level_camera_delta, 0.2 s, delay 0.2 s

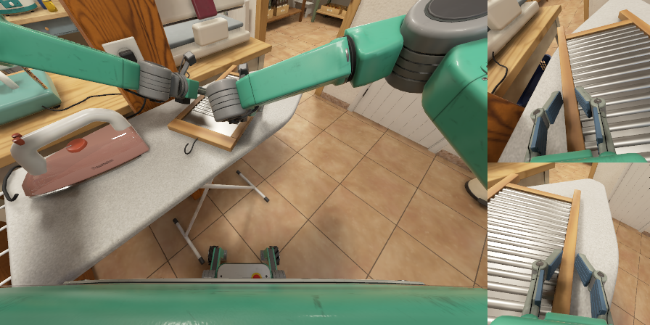R 36 338 468, 34 58 75, 91 0 -41, 23. L -145 338 549, 34 58 74, 91 0 -41, 23. Base. Head 0 55. Camera 497, 0 82 57, 100 0 0

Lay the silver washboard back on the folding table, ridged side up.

R501451483500490500477 L496452467500490501477 B500500500
